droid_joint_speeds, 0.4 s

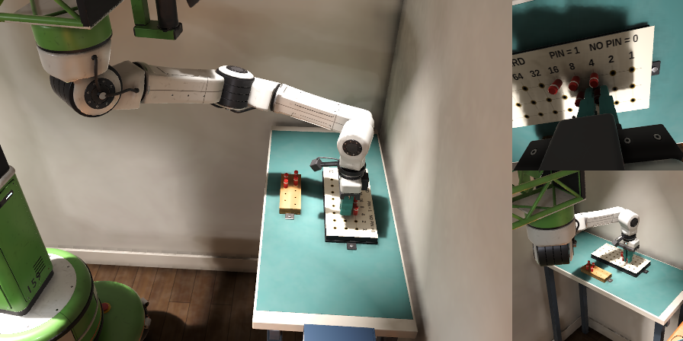R joints -54 70 89 61 -72 -81 -16, 881 185 865, 0 0 -100, 14 -99 0, 11. Torso joints 482. Base. Camera 861 -804 1778, -17 76 -63, 98 21 -1

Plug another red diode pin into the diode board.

[0.00, 0.00, 0.00, 0.00, 0.00, 0.00, 0.00, 0.72, 0.000, 0.000, 0.000, 0.000]
